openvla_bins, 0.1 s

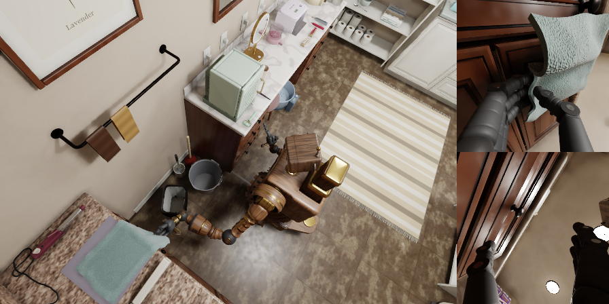R 302 -154 1712, -32 -55 -77, 32 71 -63, 126, tips 0 -75 145, 23 74 147, 0 74 147, -23 74 147. L -441 504 1372, -56 32 -76, 26 -81 -53, 3, tips 0 9 144, 23 -6 146, 0 -12 147, -23 -7 146. Camera 2105, 10 -42 -90

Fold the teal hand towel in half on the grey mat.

128 128 128 128 128 128 255 128 128 128 128 128 128 128 128 128 128 128 128 128 128 128 128 128 128 0 128 128 128 128 128 128 128 127 128 128 128 128
